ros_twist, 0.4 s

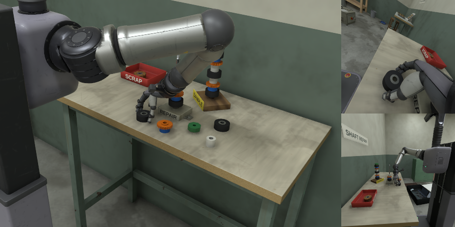R 355 -78 815, -31 13 -94, 38 93 0, 62, tips 13 2 105, 20 76 106, 6 77 106, -8 34 55. Base. Camera -429 -761 1396, 70 52 -48, 61 -79 4

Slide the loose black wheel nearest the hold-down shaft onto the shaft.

twist: {linear: {x: 0.001, y: -0.002, z: 0.002}, angular: {x: 0.00, y: 0.00, z: 0.00}}
gripper: {position: 0.033}
thumb: {thumb_x: 0.000, thumb_y: 0.038, thumb_z: 0.000}
index: {index_x: 0.000, index_y: -0.040, index_z: 0.000}
middle: {middle_x: 0.001, middle_y: -0.042, middle_z: 0.000}
ring: {ring_x: 0.000, ring_y: 0.000, ring_z: 0.000}
cmd_vel: {linear: {x: 0.000, y: 0.000}, angular: {z: 0.000}}
